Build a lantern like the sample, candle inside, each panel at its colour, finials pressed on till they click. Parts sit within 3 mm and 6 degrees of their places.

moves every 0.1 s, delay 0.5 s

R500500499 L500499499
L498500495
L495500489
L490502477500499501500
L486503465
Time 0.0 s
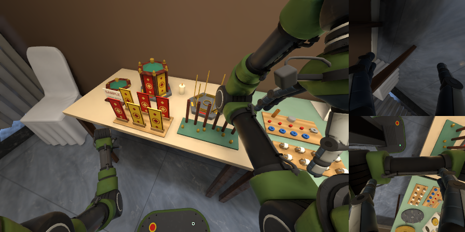C547 R550552288500600500494500600126t500425646i512574647m488574647e549575340 L387702360481588544501545411126t500575645i512426647m488426647e427657271 E496546

L484504456499499502500
L483504451499499502500
L486503455
L489501464499499501500
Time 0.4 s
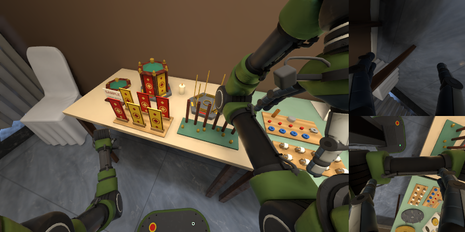C547 R550552288500600500494500600126t500425646i512574647m488574647e549575340 L385702357481588544501545411126t500575645i512426647m488426647e427658269 E496546

L494500476
hold
hold
hold
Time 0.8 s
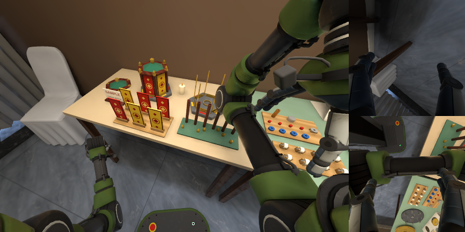C547 R550552288500600500494500600126t500425646i512574647m488574647e549575340 L380703343479588543501544410126t500575645i512426647m488426647e430661258 E496546

hold
hold
hold
hold
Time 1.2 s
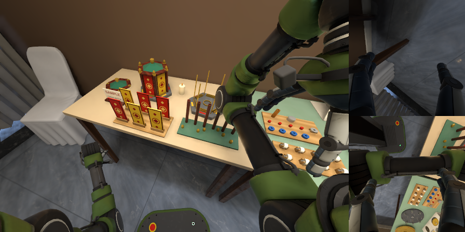C547 R550552288500600500494500600126t500425646i512574647m488574647e549575340 L378704337478588542502544410126t500575645i512426647m488426647e431662254 E496546

L500499499
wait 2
R501499499 L500498499
R501497499 L500496499
R501492499e500494500 L500492500e500493501
R500486498e500488500 L500486500e500486501
R500480498e500482500 L500480500e500479500
R500475498e500477500 L500475499e500475500
R501470499e500472500 L500470499e500473501
R501467499e500468500 L500466499e499472502
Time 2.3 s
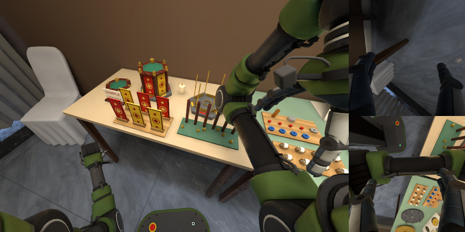C547 R550552288500600500494500600126t500425646i512574647m488574647e549574340 L378703336478588542502544410126t500575645i512426647m488426647e431662254 E496546

R501468499e500470500 L500467500e499472501
R500469499e500471500 L501468500e500472501
R500471499e500473500 L501470500e500472501
R500473499e500474500 L501472499e500472500
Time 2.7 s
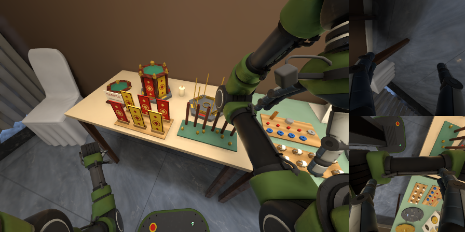C547 R550552288500600500494500600126t500425646i512574647m488574647e549574340 L378703336478588542502544410126t500575645i512426647m488426647e431662254 E496546

R500473499e500475500 L500473499e500472500
R501472499e500474500 L500472499e500472500
R501471499e500472500 L500471499e500472501
R501472498e500474500 L500472499e500472501
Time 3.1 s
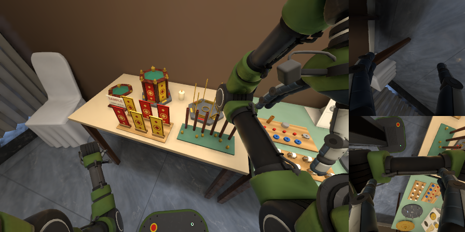C547 R550550288500600500494500600126t500425646i512574647m488574647e549573340 L378701337478588542502544410126t500575645i512426647m488426647e431662255 E496546

R500472498e500474500 L500472499e500472501
R500473498e500475500 L500473500e500472501
R500473499e500474500 L500472500e500472501
R500473499e500474500 L500472500e500472501
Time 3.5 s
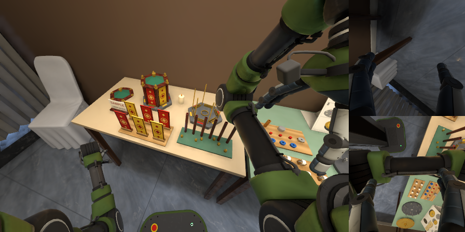C547 R550551288500600500494500600126t500425646i512574647m488574647e549572340 L378702337478588542502544410126t500575645i512426647m488426647e431661254 E496546

R501472499e500474500 L500471499e500472501
R501472499e500474500 L500472499e500472500
R501472499e500473500 L500471499e500472500
R500472498e500473500 L501471499e500472501
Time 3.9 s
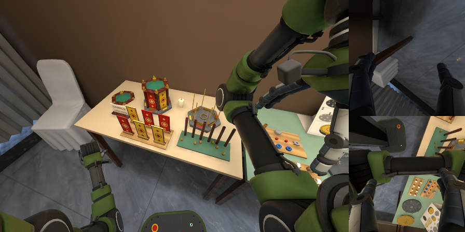C547 R550551288500600500494500600126t500425646i512574647m488574647e549573340 L378702337478588542502544410126t500575645i512426647m488426647e431662255 E496546

R500471498e500473500 L501471499e500472501
R500472498e500473500 L501472499e500472501
R501472499e500474500 L500472499e500472501
R501474499e500476500 L500474499e500472501
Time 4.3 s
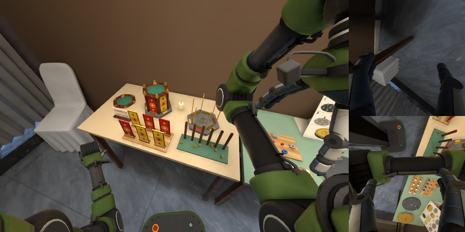C547 R550551288500600500494500600126t500425646i512574647m488574647e549573340 L378702337478588542502544410126t500575645i512426647m488426647e431662254 E496546

R501478499e500480500 L500477500e500472500
R500484499e500485500 L500483500e500478500
R500490499 L500489500e500486500
hold
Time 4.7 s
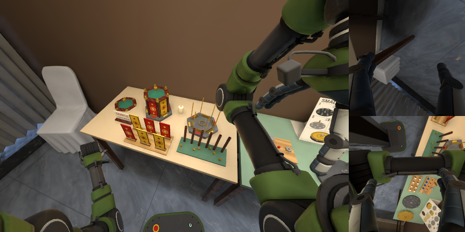C547 R550551288500600500494500600126t500425646i512574647m488574647e549572340 L378702336478588542502544410126t500575645i512426647m488426647e431661254 E496546

hold
hold
L501498499
R501496498 L501496499
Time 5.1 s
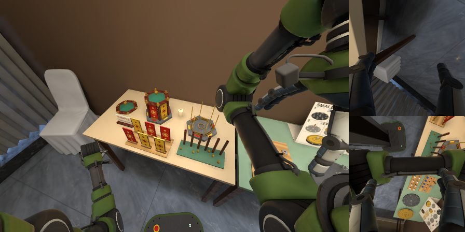C547 R550552288500600500494500600126t500425646i512574647m488574647e549575340 L378703337478588542502544410126t500575645i512426647m488426647e431662254 E496546

R501492498e500494500 L501492499e500493500
R501487498e500488500 L500486499e500486500
R501481498e500483500 L500480499e500479500
R500476498e500478500 L500475499e500475501
R500470498e500472500 L500470499e500473501
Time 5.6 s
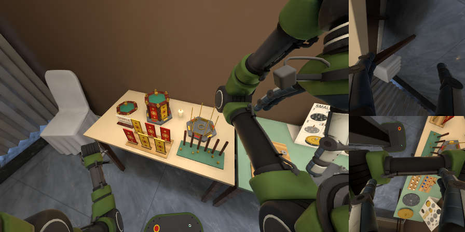C547 R550552288500600500494500600126t500425646i512574647m488574647e549575340 L378703337478588542502544410126t500575645i512426647m488426647e431662254 E496546

R500465499e500467500 L500465499e499472502
R501467499e500468500 L500466499e499472502
R501469499e500471500 L500469499e499472501
R501472499e500474500 L500472499e500472501
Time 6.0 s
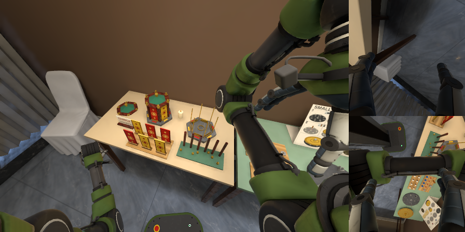C547 R550552288500600500494500600126t500425646i512574647m488574647e549574340 L378703336478588542502544410126t500575645i512426647m488426647e431661254 E496546

R500472499e500474500 L501472499e500472501
R500472498e500473500 L501471499e500472501
R500471498e500473500 L501470499e500472501
R501472498e500474500 L500472499e500472501
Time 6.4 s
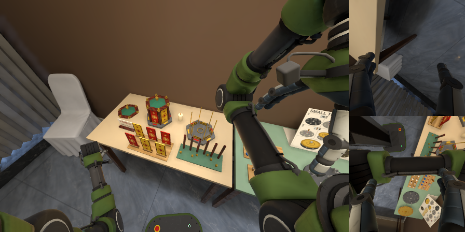C547 R550551288500600500494500600126t500425646i512574647m488574647e549572340 L378702336478588542502544410126t500575645i512426647m488426647e431661254 E496546

R501472498e500473500 L500472499e500472501
R501473499e500475500 L500473499e500472501
R500472499e500474500 L500471499e500472501
R500472499e500473500 L500471499e500472501
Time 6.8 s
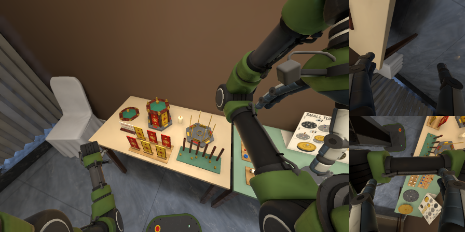C547 R550551288500600500494500600126t500425646i512574647m488574647e549572340 L378702336478588542502544410126t500575645i512426647m488426647e431661254 E496546

R500471498e500473500 L500471499e500472501
R501471498e500473500 L500471499e500472501
R501472498e500474500 L501472499e500472501
R501472498e500474500 L501471499e500472501
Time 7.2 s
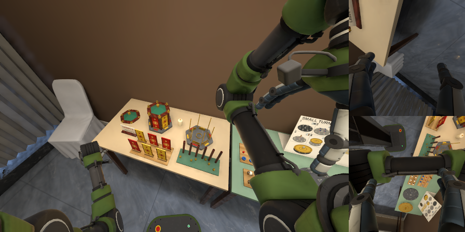C547 R550551288500600500494500600126t500425646i512574647m488574647e549572340 L378702336478588542502544410126t500575645i512426647m488426647e431661254 E496546

R501472498e500474500 L501471499e500472501
R501472499e500474500 L500472499e500472501
R500473499e500475500 L500473499e500472501
R500473499e499475500 L500473499e500472501
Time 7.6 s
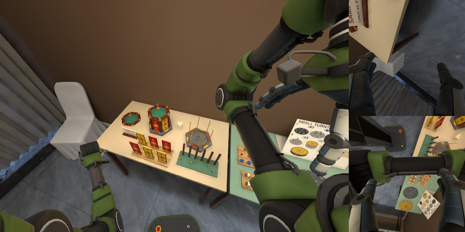C547 R550550288500600500494500600126t500425646i512574647m488574647e549573340 L378702336478588542502544410126t500575645i512426647m488426647e431662254 E496546

R500474498e499476500 L500473499e500472501
R501477498e500479500 L500476499e500472500
R501483498e500484500 L501482499e500477500
R501489498 L501489499e500485500
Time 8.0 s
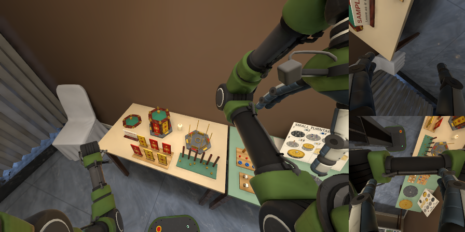C547 R550551288500600500494500600126t500425646i512574647m488574647e549572340 L378702336478588542502544410126t500575645i512426647m488426647e431661254 E496546

hold
hold
hold
L500498499 E500501
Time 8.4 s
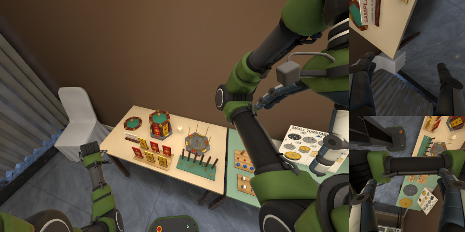C547 R550552288500600500494500600126t500425646i512574647m488574647e549573340 L378703336478588542502544410126t500575645i512426647m488426647e431661254 E496546

E501515
L500498499 E502537
E503556
E503556
hold
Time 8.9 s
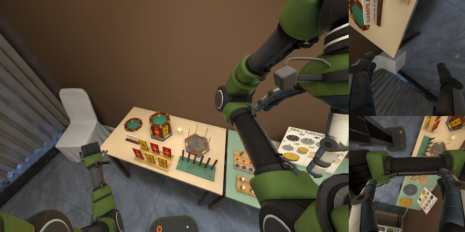C547 R550552288500600500494500600126t500425646i512574647m488574647e549575340 L378704336478588542502544410126t500575645i512426647m488426647e431662254 E496546

hold
hold
hold
hold
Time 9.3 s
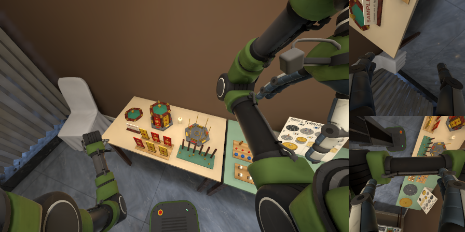C557 R550549289500600500495500600126t500425646i512574647m488574647e550572341 L379700339479588543501544410126t500575645i512426647m488426647e431659256 E497556

hold
hold
R501500499498504503500t500506500i500494500m500494500 L501501500503496499500t500493500i500507500m500507500
R501501499496508506500t500512500i500488500m500488500 L501503502506492498500t500488500i500512500m500512500
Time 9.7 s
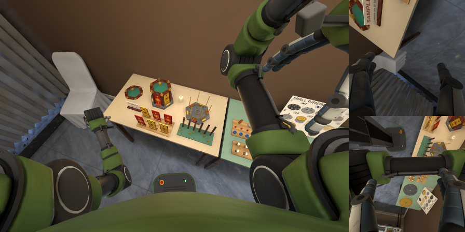C561 R551548290500600500496500600126t500425646i512574647m488574647e550570342 L380699341479588543501544410126t500575645i512426647m488426647e431658257 E497560

R501502500493512510500t500511500i500489500m500489500 L502505504510487496500t500488500i500512500m500512500
R502503501492515513500t500511499i500490499m500490499 L503505505512484495500t500489500i500511500m500511500
R502505504491516515500t500511499i500489499m500489499 L504504505512482494500t500489500i500511500m500511500
R502506506492517516500t500511500i500489500m500489500 L504502506512482493500t500489500i500511500m500511500
R502507509492517516500t500512500i500488500m500488500 L504500506512482492500t500489500i500511500m500511500
R501508510493518516500t500513500i500487500m500487500 L504499506511481491500t500489500i500511500m500511500
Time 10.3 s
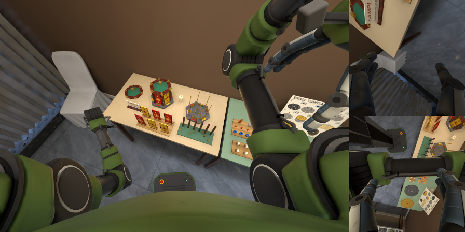C561 R551548290496600497501503600114t500434646i512565647m488565647e557573342 L380700341478587545506547412114t500566646i512435647m488435647e432658256 E497560

R502509512493518516500t500511500i500489500m500489500 L504497506510481490500t500489500i500511500m500511500
R503510513493518516500t500507500i500494500m500494500 L505495507509481490500t500497500i500503500m500503500
R504511514493517516500t500503500 L505492507509481490500t500487498i500510499m500510499
R505513515494518516500t500507500i500494500m500494500 L506490507508481489500t500498500i500501500m500501500
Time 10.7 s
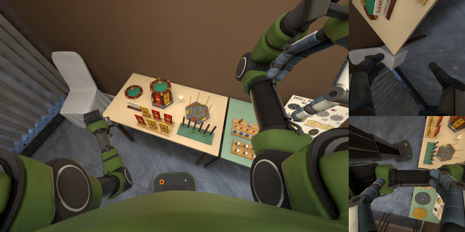C561 R550550291479597490517514597088t500447645i512552647m488552647e573581337 L380701344474582551526557422088t500553646i512448647m488448647e432658254 E497560

R506514516494518516500t500517497i500487498m500487498 L506487507508481488500t500487498i500511499m500511499
R507515516495518516500t500499500i500499500m500499500 L506485508507481488500t500503500i500499500m500499500
R507515517494518516500t500495500 L506482508507481488500t500503500
R508516517494518515500t500491501 L506480508506481488500
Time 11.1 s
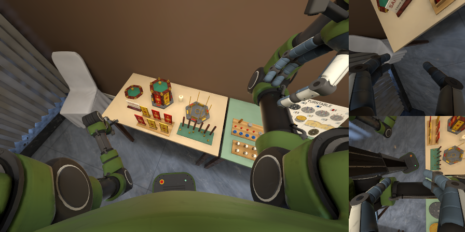C561 R551553297457589488534529589065t500459645i512541647m488541647e586593330 L382700347470579554551561439066t500542646i512459647m488459647e433659253 E497560

R508517517494518515500 L505478508506481487500
R508518516495518515500 L504476509506482487500
R508519516495518516500 L504474509506482487500
R509519516495518516500 L504471509506482486500
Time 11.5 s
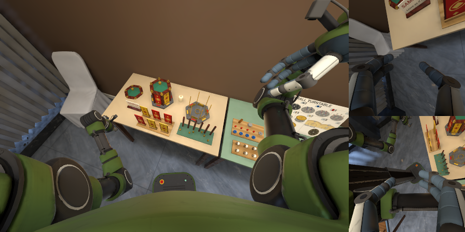C561 R552558302441580492544540580051t500466645i512534646m488534646e594607319 L384696349469578554568558455055t500536645i512464646m488464646e432658254 E497560

R509519517494518516500 L505470511505482486500
R509519517494518516500 L505471514503482485500
R509519517494518516500 L508475522502483484500
R509519516494517516500 L510480528500484484500
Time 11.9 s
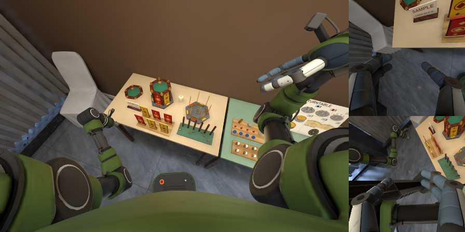C561 R554563308427568501551554567061t500460645i512538647m488538647e596621307 L386689352469579552584549476062t500540645i512461646m488461646e431658256 E497560

R509520516494517516500 L512484532500484483500
R508520517494517516500 L513485533499484483500
R508520517494518516500 L514484532499484483500
R508519516495518516500 L514483531499485483500
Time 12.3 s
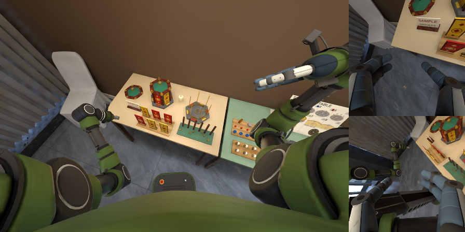C561 R557569315417554513552567552061t500460645i512538647m488538647e593634295 L388680356471582550593535496062t500540645i512461646m488461646e428657261 E497560

R509519516495518516500 L512485526500487486500
R509519516494518516500 L509487520500490489500
R510520517494518516500 L505492512500493493500
R510520517494518516500
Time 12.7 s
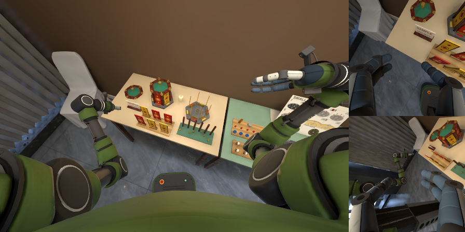C561 R561576321412539526547580537061t500460645i512538647m488538647e587644283 L392674367478587544597517514062t500540645i512461646m488461646e424654270 E497560

R510521517494518516500 L501498501
R509521517494518515500
R510521516493518515500
R510521516493517515500
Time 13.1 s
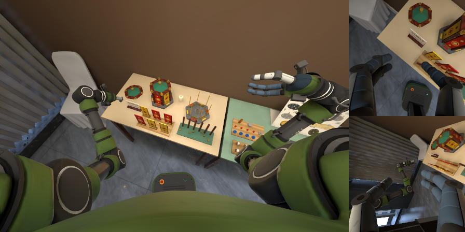C561 R564583328413523544536591521061t500460645i512538647m488538647e577652271 L396669376486591540596501529062t500540645i512461646m488461646e422652276 E497560

R511522516493518516500
R511522517494518516500
R511523516494518516500
R511522515494518516500
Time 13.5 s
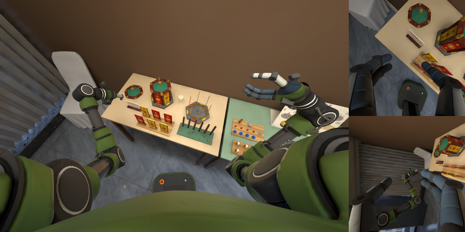C561 R567589334420513558523597511061t500460645i512538647m488538647e566657262 L397669377487591540595500531062t500540645i512461646m488461646e422651277 E497560

R511523515493518515500
R511522514493518515500
R512523514493518515500
R513522513493518516500
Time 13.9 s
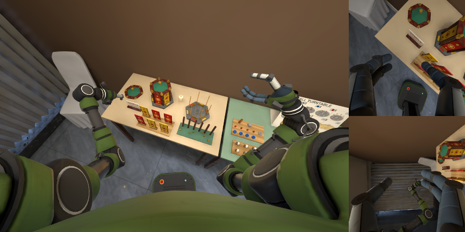C561 R572596341433503574504600499061t500460645i512538647m488538647e555659253 L397669377487591540595500531062t500540645i512461646m488461646e422651277 E497560

R513522512492518516500
R513521511492518515500 L500499499
R514521510492518515500
R515521509493518515500
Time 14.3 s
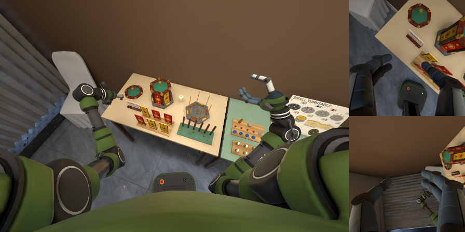C561 R576603346447499585488599493061t500460645i512538647m488538647e545659244 L397669377487591540595500531062t500540645i512461646m488461646e422651277 E497560

R515522507493518516500
R516522506492518516500
R516522504491518515500
R517522503491518515500
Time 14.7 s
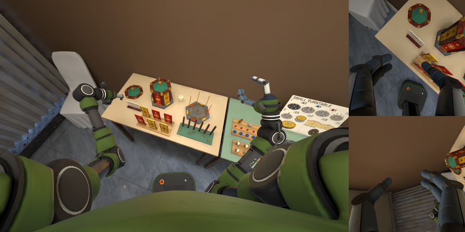C561 R581611351467500594466594489061t500460645i512538647m488538647e539658237 L397669377487591540595500531062t500540645i512461646m488461646e422651277 E497560

R517523500491518515500
R517524499491517516500
R517524496491517516500
R517524495491517516500
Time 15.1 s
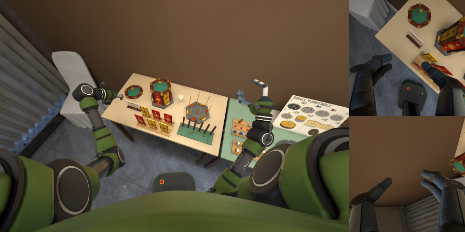C561 R586618354484503599450586490061t500460645i512538647m488538647e536657230 L397669377487591540595500531062t500540645i512461646m488461646e422651277 E497560

R517525492490517516500
R517525490490517515500
R516526488490516515500
R515526486490516515500
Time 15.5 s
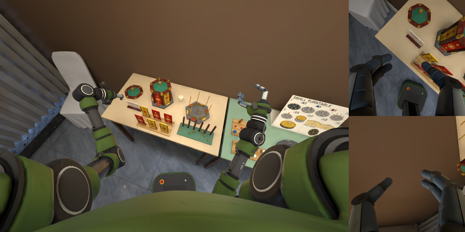C561 R592626355503512599434575493061t500460645i512538647m488538647e536656226 L397669377487591540595500531062t500540645i512461646m488461646e422651277 E497560

R515526484490517516500
R514526482490517516500
R513525480490517516500
R512525479490516515500
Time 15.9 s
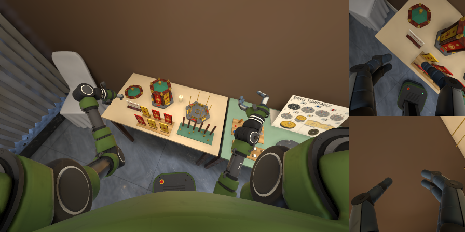C561 R598634352518524595421561500061t500460645i512538647m488538647e538655224 L397669377487591540595500531062t500540645i512461646m488461646e422651277 E497560

R510525477490516515500
R510524476490517515500
R508523474490517516500
R507522473490517516500
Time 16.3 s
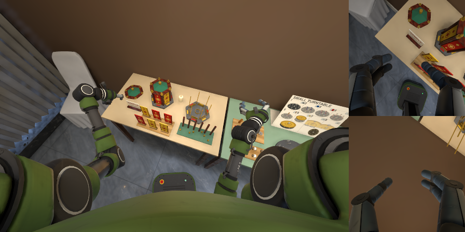C561 R603644347530538587412546510061t500460645i512538647m488538647e539655223 L397669377487591540595500531062t500540645i512461646m488461646e422651277 E497560

R505522472489516516500
R504521471489516516500
R502519470490517516500
R501517471490516515500
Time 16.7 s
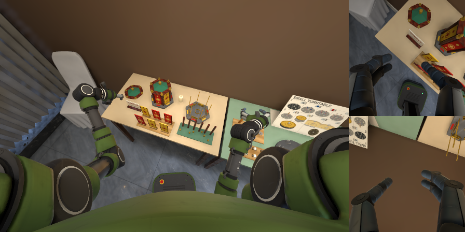C561 R606652339537553576408532523061t500460645i512538647m488538647e540656225 L397669377487591540595500531062t500540645i512461646m488461646e422651277 E497560

R500512479493512510500
hold
R500502495
hold
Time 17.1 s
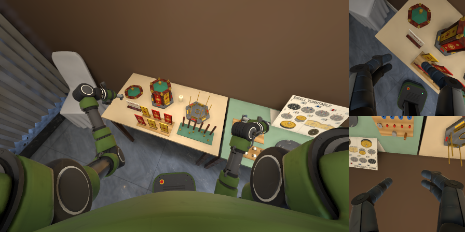C561 R608660330539568562409519537061t500460645i512538647m488538647e541657227 L397669377487591540595500531062t500540645i512461646m488461646e422651277 E497560

hold
hold
hold
hold
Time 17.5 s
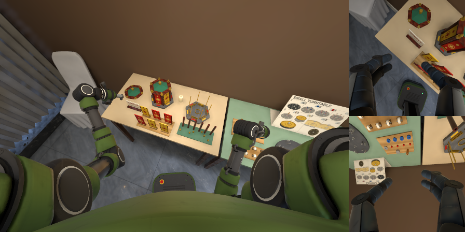C561 R608664323539576552413512547061t500460645i512538647m488538647e541657229 L397669377487591540595500531062t500540645i512461646m488461646e422651277 E497560

R501499498
hold
L501499498
R501500499
R501500499
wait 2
R499504489497505505500
R498509479494511510500
R496511471492515514500
R495512470491516516500
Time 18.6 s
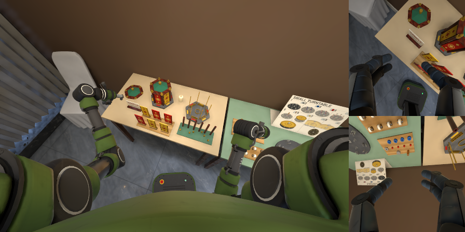C561 R608664323539576552413512547061t500460645i512538647m488538647e541657229 L397669377487591540595500531062t500540645i512461646m488461646e422651277 E497560

R494509472492515515500
R494507477493513513500
R495504484495508508500
hold
hold
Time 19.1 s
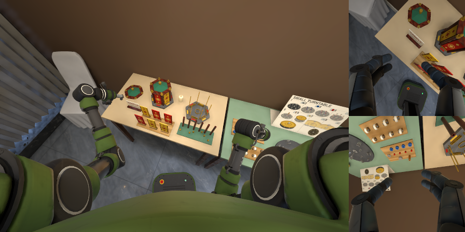C561 R607667315535585541419505558061t500460645i512538647m488538647e542657231 L397669377487591540595500531062t500540645i512461646m488461646e422651277 E497560

hold
hold
B500500499
B502496493
